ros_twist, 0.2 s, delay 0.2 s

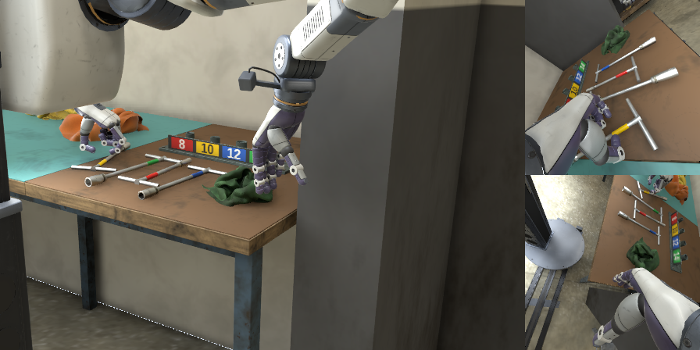R 286 -327 102, -13 -37 -92, 35 85 -39, 96, tips 15 -12 123, 21 106 124, 4 106 125, -13 107 122, -28 104 102. L 443 241 26, 0 -1 -100, -36 93 -1, 21, tips 17 -22 107, 17 -72 108, 6 -44 74, -10 -40 66, -21 -39 60. Camera -650 -816 439, 83 47 -29, 50 -87 3

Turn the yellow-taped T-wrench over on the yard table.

right_twist: {linear: {x: 0.000, y: 0.000, z: 0.000}, angular: {x: 0.00, y: 0.00, z: 0.00}}
right_gripper: {position: 0.096}
right_thumb: {thumb_x: 0.000, thumb_y: 0.000, thumb_z: 0.000}
right_index: {index_x: 0.000, index_y: 0.000, index_z: 0.000}
right_middle: {middle_x: 0.000, middle_y: 0.000, middle_z: 0.000}
right_ring: {ring_x: 0.000, ring_y: 0.000, ring_z: 0.000}
right_little: {little_x: 0.000, little_y: 0.000, little_z: 0.000}
left_twist: {linear: {x: 0.000, y: 0.003, z: -0.006}, angular: {x: 0.00, y: 0.00, z: 0.00}}
left_gripper: {position: 0.016}
left_thumb: {thumb_x: 0.000, thumb_y: -0.026, thumb_z: 0.000}
left_index: {index_x: 0.001, index_y: 0.023, index_z: -0.002}
left_middle: {middle_x: 0.000, middle_y: 0.000, middle_z: 0.000}
left_ring: {ring_x: 0.000, ring_y: 0.000, ring_z: 0.000}
left_little: {little_x: 0.000, little_y: 0.000, little_z: 0.000}
